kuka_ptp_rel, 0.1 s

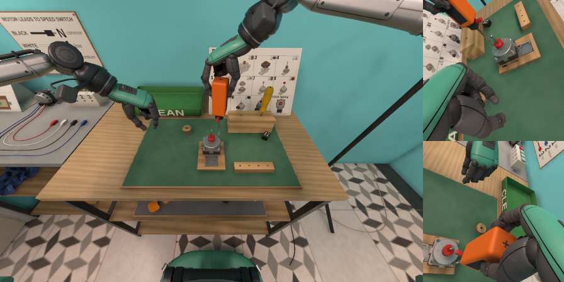R joints 119 37 -97 91 118 -61 -18, 522 -23 251, -1 0 -100, 34 94 -1, 35, tips 12 21 124, 23 71 125, 6 72 125, -10 43 56, -22 42 51. L joints 116 66 -106 104 122 -60 -45, 487 200 154, 0 0 -100, -26 97 0, 7, tips 15 -31 125, 16 -62 126, 7 -44 74, -10 -40 66, -22 -39 60. Torso joints 224. Base. Head 0 39. Camera 150 0 452, 67 0 -74, 0 -100 0

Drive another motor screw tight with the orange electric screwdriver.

R: PTP_REL {A1 0.15, A2 -0.91, A3 0.24, A4 -1.02, A5 0.20, A6 -0.36, A7 0.05}
R: GRIP(19.8)
L: GRIP(6.9)
